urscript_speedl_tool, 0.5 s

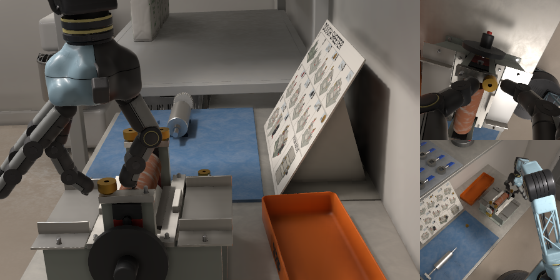R -147 307 716, 1 100 1, -98 1 -22, 32, tips 0 -28 176, 30 125 157, 0 27 178, -30 124 157. Camera 503, -1 35 94, 100 4 0

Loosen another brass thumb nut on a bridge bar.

speedl(in_tool([0.000, 0.002, 0.000, 0.01, 0.00, 1.16]), a=5)
rq_move(217)
set_thumb([0.000, 0.010, 0.000])
set_index([0.000, 0.000, 0.000])
set_middle([0.000, -0.011, 0.000])
set_ring([0.000, 0.000, 0.000])
